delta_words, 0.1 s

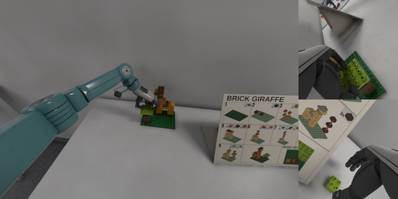R 749 475 204, -1 100 0, 19 0 98, 62, tips 15 8 125, 21 85 126, 4 85 126. L -13 448 423, 0 100 0, -99 0 15, 29, tips 16 -18 108, 16 -79 108, 6 -45 63. Base. Head 2 42. Camera 547, 0 67 74, 100 0 0

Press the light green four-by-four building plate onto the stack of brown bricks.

R right 0 open 1i500500500m500500500 L left 3 down 14 away 1 cw 2 close 14t500486495i503517494m500500501 B500500500 E500500
